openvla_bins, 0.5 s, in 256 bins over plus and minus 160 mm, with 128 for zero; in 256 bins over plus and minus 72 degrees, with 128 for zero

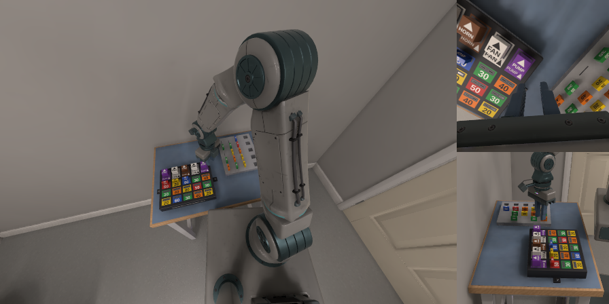R -87 41 729, 0 58 81, 58 -66 48, 23. Camera 710, 0 -59 -81

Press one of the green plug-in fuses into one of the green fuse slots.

180 113 162 128 163 176 53
